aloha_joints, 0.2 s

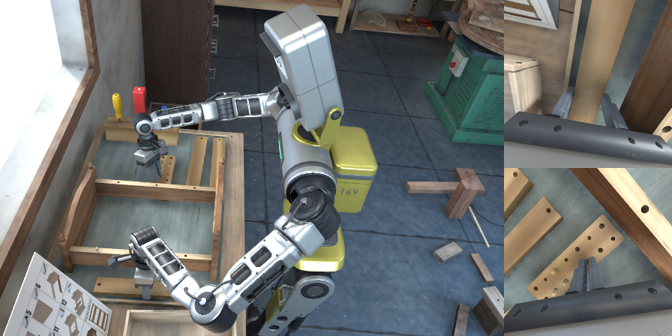R joints 49 38 -53 68 68 -95 -128, 474 -278 55, -21 12 -97, 52 85 0, 6. L joints 54 34 -77 89 60 -81 53, 442 156 30, 0 1 -100, -2 -100 -1, 49. Torso joints 467. Base. Camera 285 884 1166, -9 -74 -67, -99 2 11
[0.937, 0.596, -1.346, 1.553, 1.048, -1.419, 0.918, 0.45, 0.851, 0.655, -0.918, 1.187, 1.194, -1.652, -2.226, 0.06, 0.467, 0.000, 0.000, 0.000]

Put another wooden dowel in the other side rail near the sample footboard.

[0.937, 0.596, -1.346, 1.554, 1.048, -1.420, 0.919, 0.36, 0.861, 0.669, -0.909, 1.223, 1.205, -1.681, -2.205, 0.00, 0.467, 0.000, 0.000, 0.000]
